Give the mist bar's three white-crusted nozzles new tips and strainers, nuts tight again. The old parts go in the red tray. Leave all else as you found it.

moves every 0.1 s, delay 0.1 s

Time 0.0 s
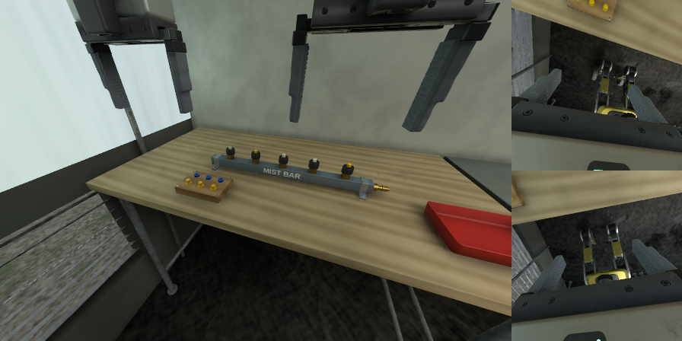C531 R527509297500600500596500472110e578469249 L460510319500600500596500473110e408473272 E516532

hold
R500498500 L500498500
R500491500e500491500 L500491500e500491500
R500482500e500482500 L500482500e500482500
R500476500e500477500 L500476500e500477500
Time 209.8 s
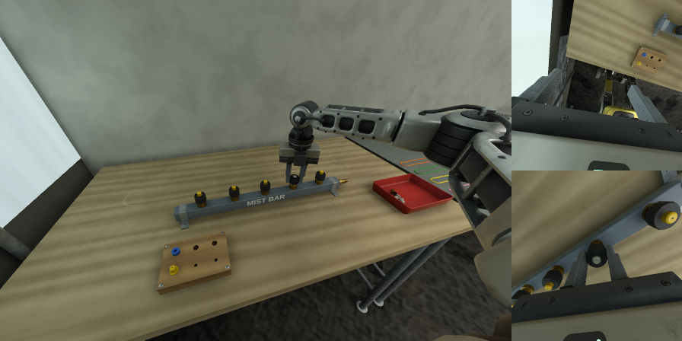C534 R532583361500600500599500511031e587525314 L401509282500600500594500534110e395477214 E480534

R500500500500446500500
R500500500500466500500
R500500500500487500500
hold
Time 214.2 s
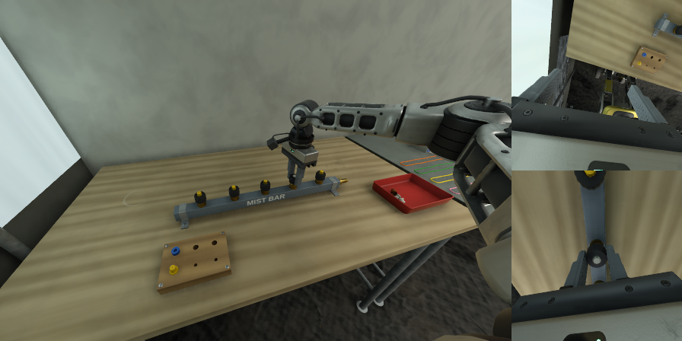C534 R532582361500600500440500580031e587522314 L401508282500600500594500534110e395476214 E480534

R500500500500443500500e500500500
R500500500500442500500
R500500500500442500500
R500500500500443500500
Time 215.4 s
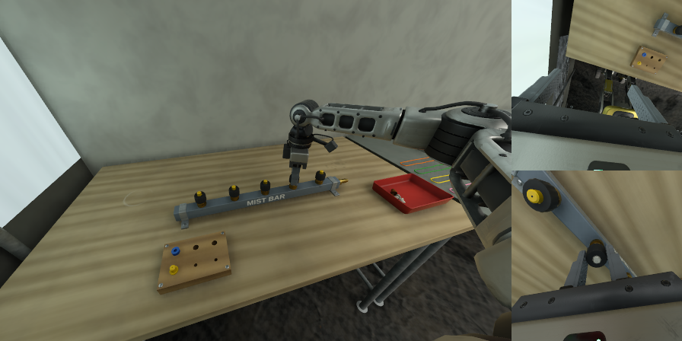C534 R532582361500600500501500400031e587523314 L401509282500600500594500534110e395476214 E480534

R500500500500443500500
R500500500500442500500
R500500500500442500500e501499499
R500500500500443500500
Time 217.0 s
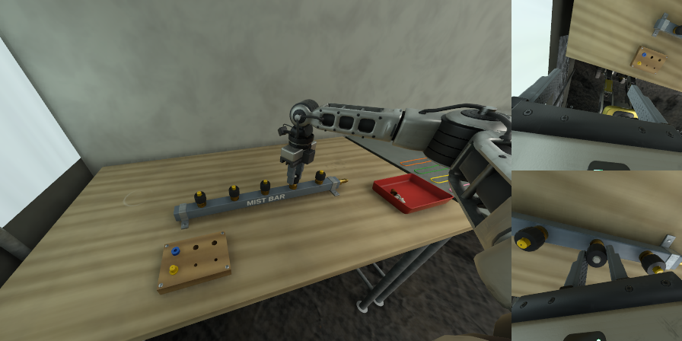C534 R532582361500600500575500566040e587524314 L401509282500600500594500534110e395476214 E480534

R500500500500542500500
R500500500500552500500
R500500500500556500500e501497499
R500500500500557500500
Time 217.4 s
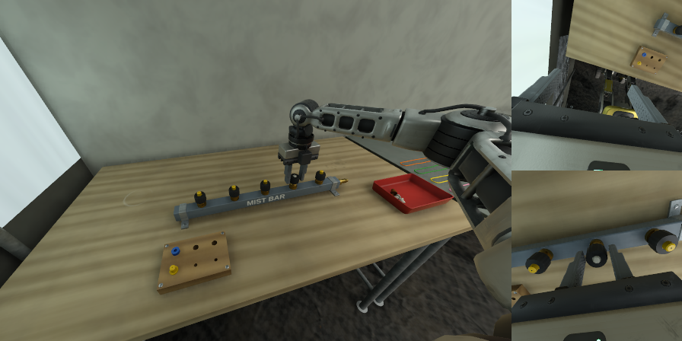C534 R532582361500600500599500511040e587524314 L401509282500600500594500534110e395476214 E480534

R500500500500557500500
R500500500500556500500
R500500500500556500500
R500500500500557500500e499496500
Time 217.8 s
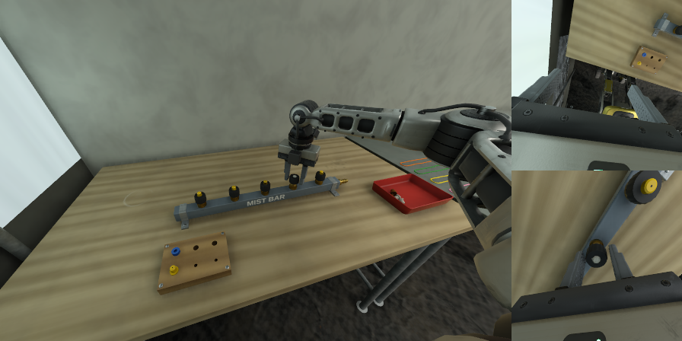C534 R532582361500600500575500434040e587524314 L401509282500600500594500534110e394476214 E480534

R500500500500557500500
R500499500501557500500
R500500500500557500500
R500500500500557500500
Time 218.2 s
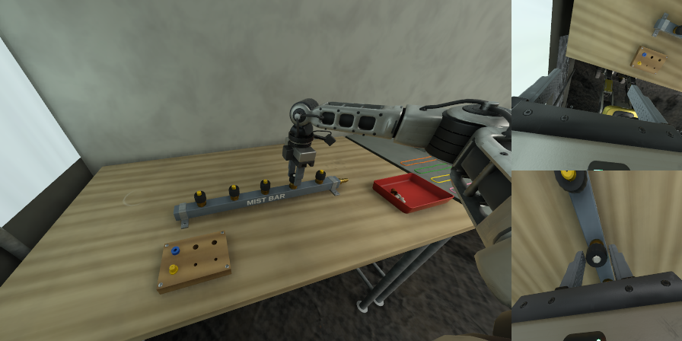C534 R532581361500600500502500400040e587523314 L401508282500600500594500534110e395476214 E480534

R500501500500553500500
R500500500500533500500
R500500500500509500481
R500500500500479500500e501497499
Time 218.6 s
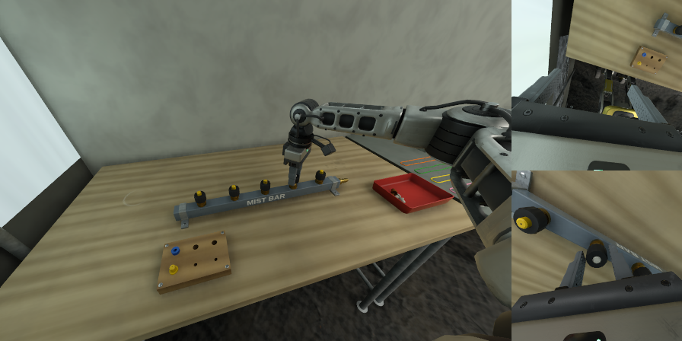C534 R532582361500600500445500417037e587523314 L401508282500600500594500534110e395476214 E480534

R500500500500456500500
R500500500500445500500
R500500500500443500500
R500500500500443500500
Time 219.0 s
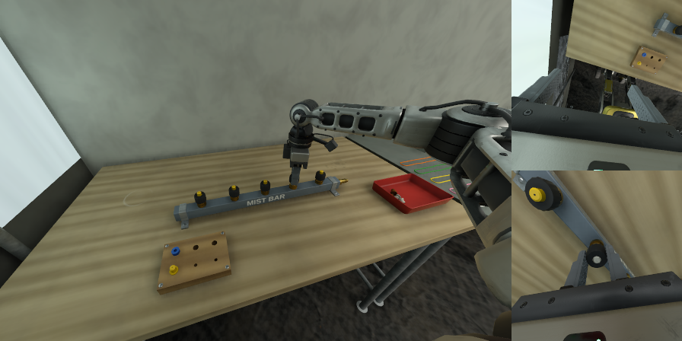C534 R532582361500600500504500400030e587523314 L401509282500600500594500534110e395476214 E480534

R500500500500444500500
R500500500500444500500e501498499
R500500500500443500500
R500499500500443500500
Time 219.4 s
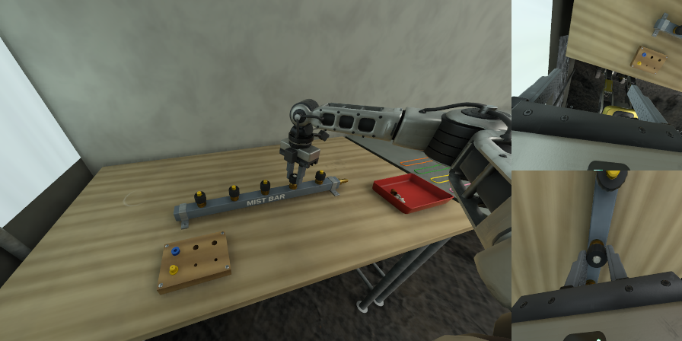C534 R532582361500600500576500435030e587523314 L401509282500600500594500534110e395476214 E480534

R500499500500443500500
R500499500500443500500
R500499500500443500500
R500499500500443500500e501498499
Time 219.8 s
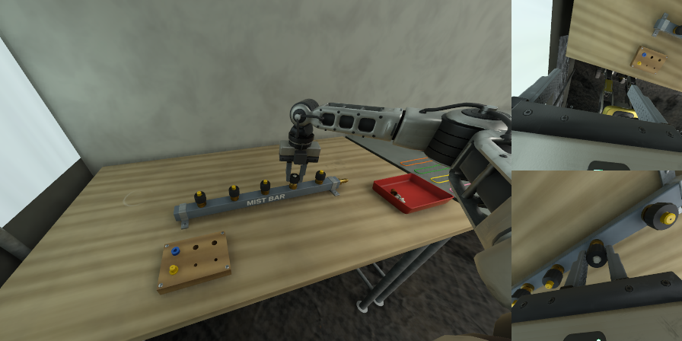C534 R532582361500600500599500512030e587524314 L401508282500600500594500534110e395476214 E480534

R500500500500447500500
R500499500500466500500
R500498500
R500498500500498500500
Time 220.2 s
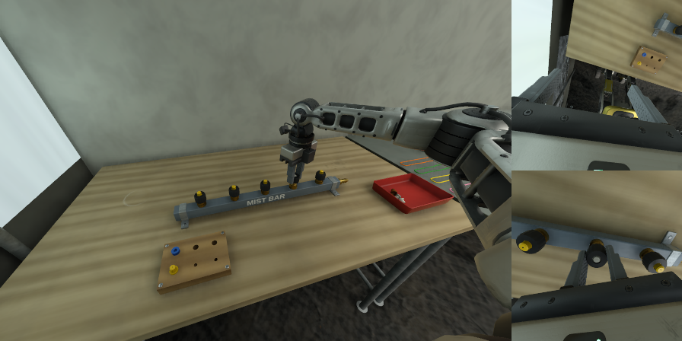C534 R532581361500600500574500567030e587524314 L401508282500600500594500534110e395476214 E480534

hold
hold
R500493500500502500500
R500486500500505500500
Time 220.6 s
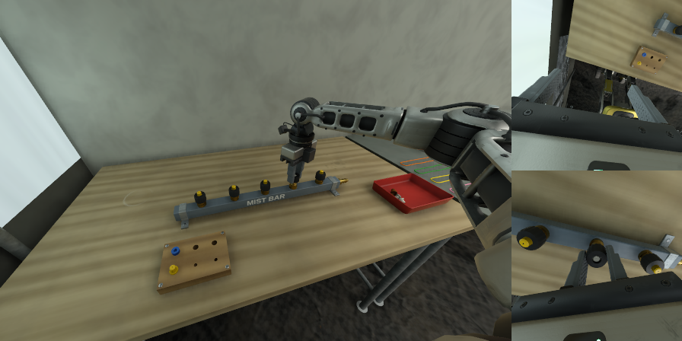C534 R532581361500600500574500567030e587523314 L401508282500600500594500534110e395476214 E480534

R500481500500506500500
R500481498500507500500
R502484491500509500500
R505491483500512500500
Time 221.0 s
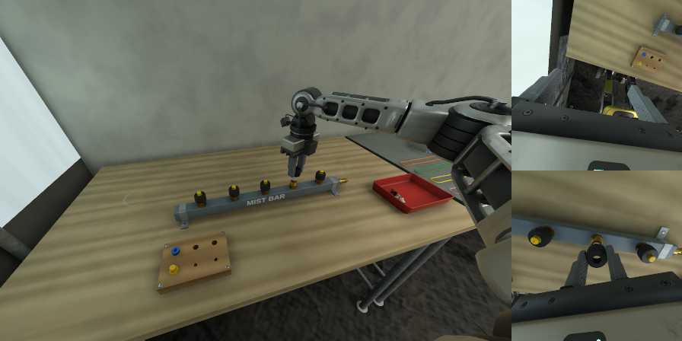C534 R532573361500600500580500559030e588521313 L401508282500600500594500534110e395476214 E480534

R509507471500515500500
R511524462499516500500
R511536460499517500500
R509540465499517500500
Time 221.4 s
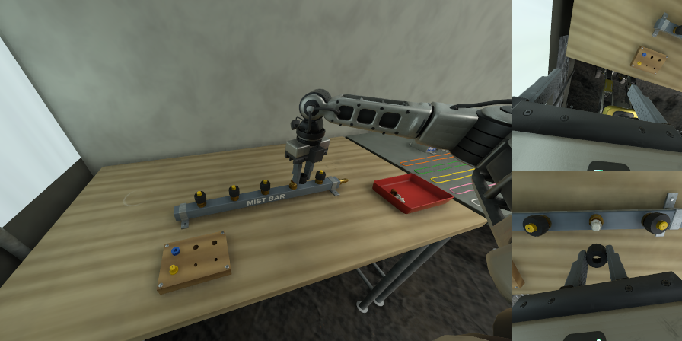C534 R536578348500600500591500541030e598524307 L401508282500600500594500534110e395476214 E480534

R507540476500515500500e513511490
R504536487500512500500e506506495
R501527494500507500500e501507500
R500518499500503500500e499506501
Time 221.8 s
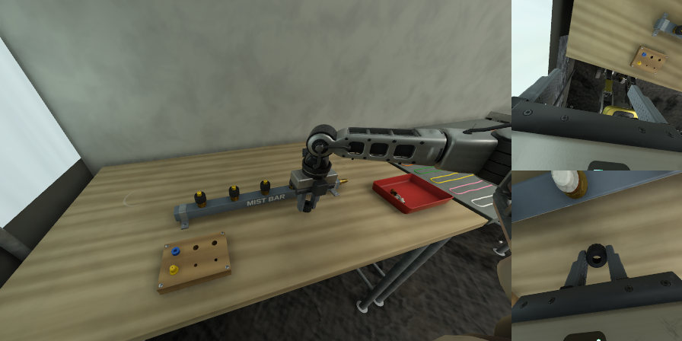C534 R538594339500600500598500521030e601528305 L401508282500600500594500534110e395476214 E480534

R500510500
R500506500500500500516
R500502500
hold
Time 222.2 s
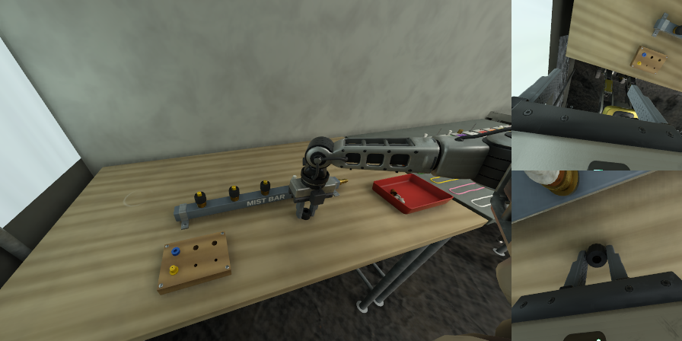C534 R538599339500600500598500520046e601530305 L401509282500600500594500534110e395476214 E480534

hold
R500500500
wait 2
R500494500
R500487500
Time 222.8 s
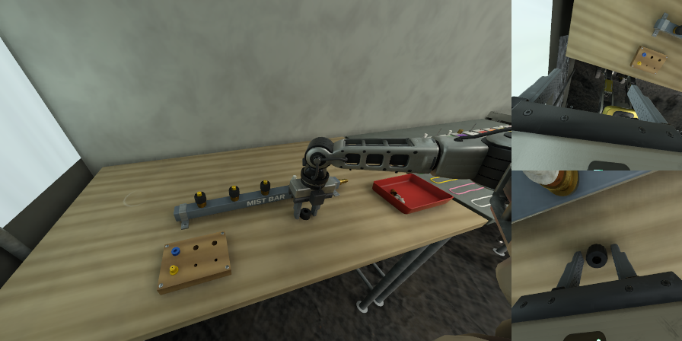C534 R538598339500600500598500520046e601529305 L401509282500600500594500534110e395476214 E480534

R500481500
R500478501500499500486
R498472508
R496468517
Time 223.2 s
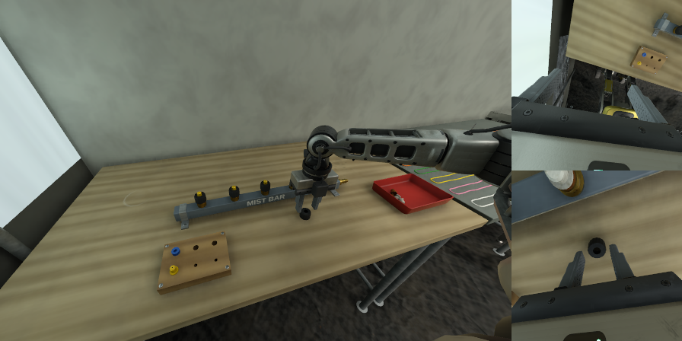C534 R538588340500600500598500521032e601527305 L401509282500600500594500534110e394476214 E480534

R492467527
R490470535500499500500
R489476538e474487517
R489483537500499500500
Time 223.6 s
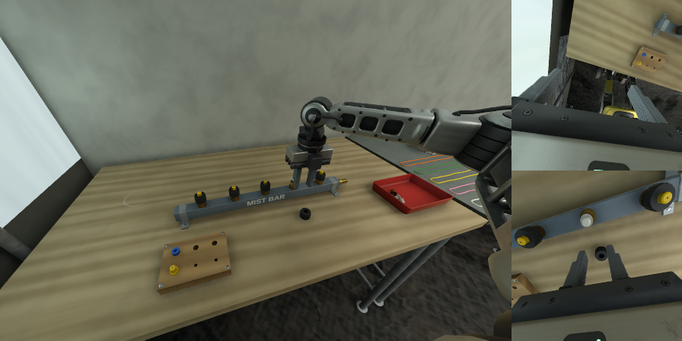C534 R534575353500600500598500522032e592522311 L401509282500600500594500534110e395476214 E480534

R492494527
R496503516
R499505507
hold
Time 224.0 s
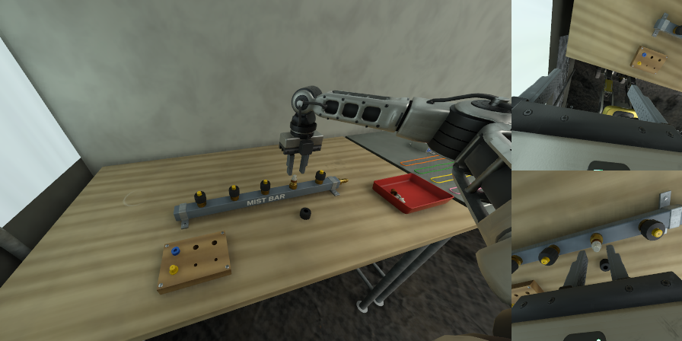C534 R532574361500600500597500523032e586521314 L401508282500600500594500534110e395476214 E480534

hold
hold
R500507500
R500514500
R500517499
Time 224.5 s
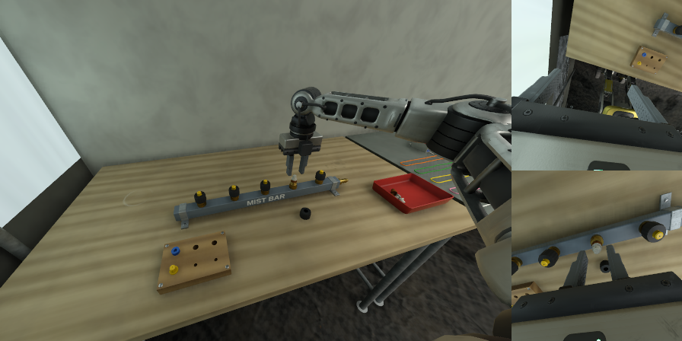C534 R532576362500600500597500523032e587522314 L401508282500600500594500534110e395476214 E480534

R500515499
R500510500
R500505500
hold
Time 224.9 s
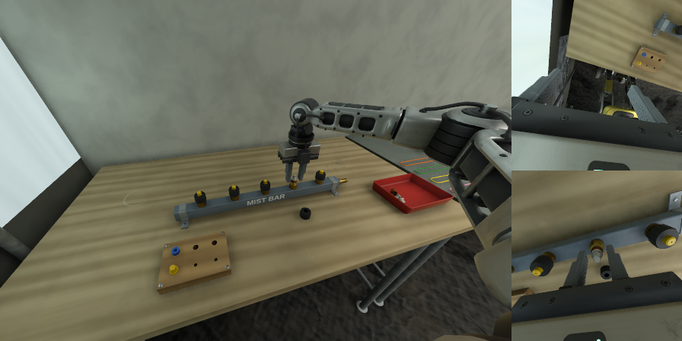C534 R532582361500600500597500523032e587524314 L401508282500600500594500534110e395476214 E480534

hold
R500500500500500500478
hold
hold
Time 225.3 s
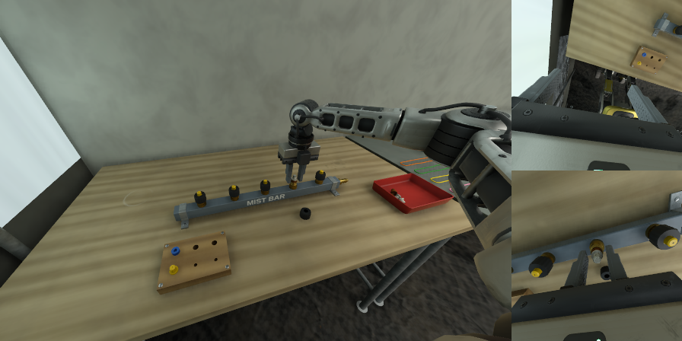C534 R532582361500600500597500523017e587524314 L401508282500600500594500534110e395476214 E480534

hold
hold
R500500500500500500504
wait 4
R500492500500501500500
R500483500500502500500
R500478500500503500500
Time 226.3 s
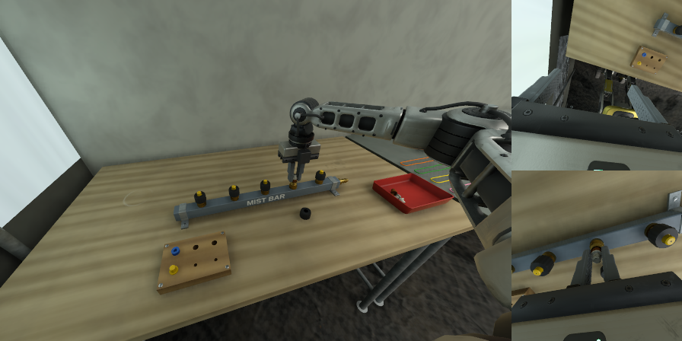C534 R532579361500600500598500521017e587523314 L401508282500600500594500534110e395476214 E480534

R502478500500503500500
R510479500502504500500
R521482499504506501500
R536489498505507501500
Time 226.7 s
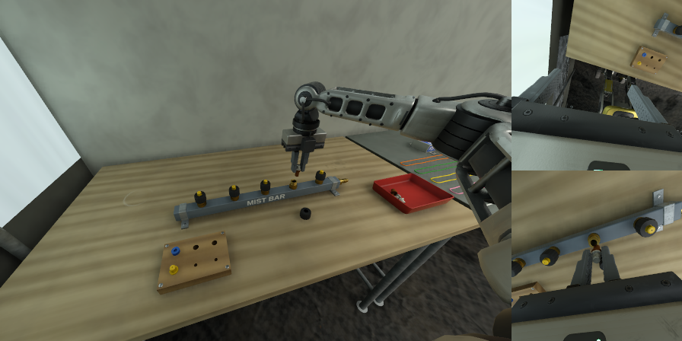C534 R537570361500600503599500515017e591520312 L401508282500600500594500534110e395476214 E480534

R548496497505507501500
R553500496505508500500
R554501496505508500500
R554502497505508500500
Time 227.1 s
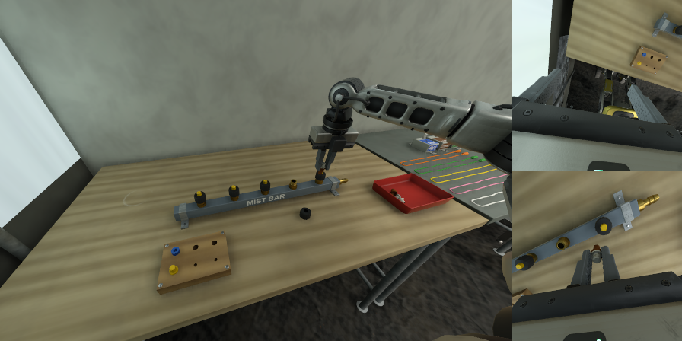C534 R558569360499599511600500504017e605523300 L401508282500600500594500534110e395476214 E480534

R555504497505508500500
R554506496506507499500
R554507496506507499500
R554507496506508499500
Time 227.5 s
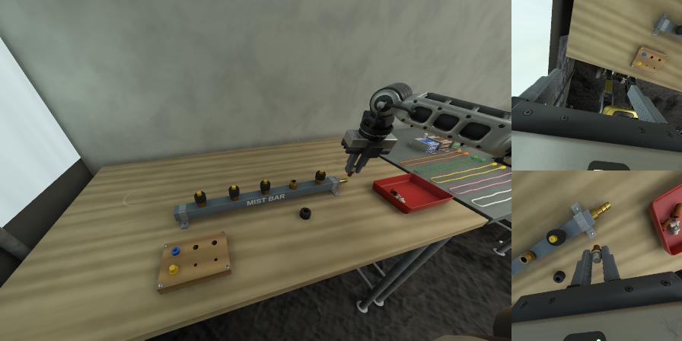C534 R581571358501598519600500493017e616527286 L401508282500600500594500534110e395476214 E480534

R554507497505508499500
R554507497505508499500
R554508497506508499500
R554508496506508499500
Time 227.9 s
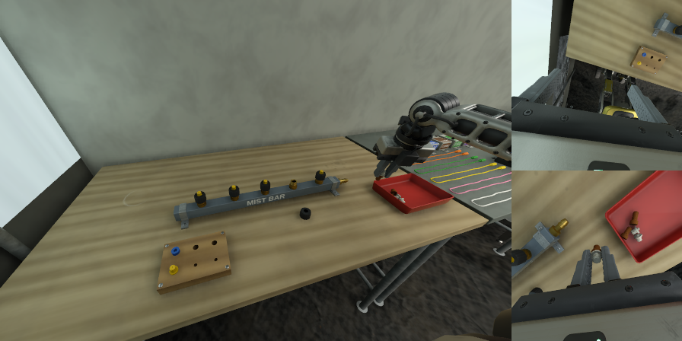C534 R604574356505596526598500481017e622530273 L401508282500600500594500534110e395476214 E480534

R554507496506508499500e507508477 Le500499500
R552506496505507498500e505509481
R547507497505507498500
R534510498504506498500
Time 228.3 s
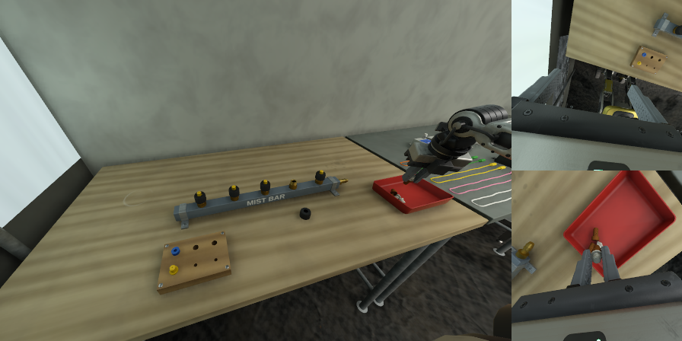C534 R626577355510594533596500471017e624533265 L401508282500600500594500534110e395476214 E480534

R519510499503504499500
R507507500
R502503500
hold
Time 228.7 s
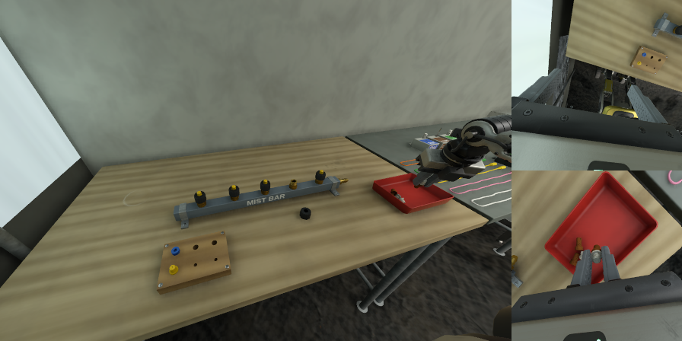C534 R631580355512593535594500467017e624533263 L401508282500600500594500534110e395476214 E480534

hold
R497512503
R496523506
R497527505
